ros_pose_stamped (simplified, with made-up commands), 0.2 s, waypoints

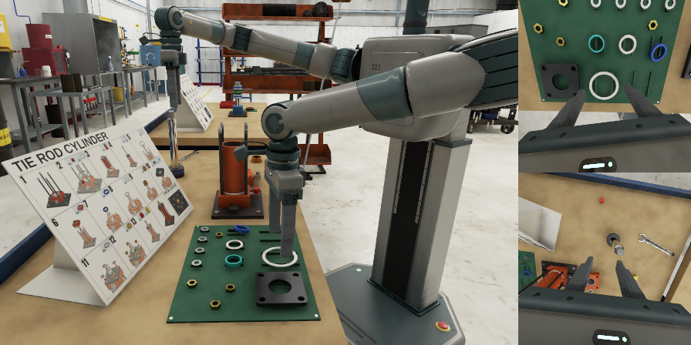R 640 -458 276, -1 1 -100, -50 -87 0, 53. L 631 153 54, 0 0 -100, -34 -94 0, 90. Base. Camera 1016 678 430, -50 -80 -33, -85 53 1
right_pose: {position: {x: 0.6402, y: -0.4577, z: 0.2758}, orientation: {x: -0.966, y: 0.258, z: 0.005, w: 0.003}}
right_gripper: {position: 0.0528}
left_pose: {position: {x: 0.6311, y: 0.1534, z: 0.0536}, orientation: {x: 0.985, y: -0.175, z: -0.001, w: 0.001}}
left_gripper: {position: 0.0897}
base: {forward: 0.0000, left: 0.0000, turn_left: 0.000}

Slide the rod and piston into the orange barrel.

right_pose: {position: {x: 0.6485, y: -0.4985, z: 0.2753}, orientation: {x: -0.966, y: 0.258, z: 0.001, w: -0.001}}
left_pose: {position: {x: 0.6311, y: 0.1536, z: 0.0536}, orientation: {x: 0.985, y: -0.175, z: -0.001, w: 0.001}}
base: {forward: 0.0001, left: 0.0000, turn_left: 0.000}
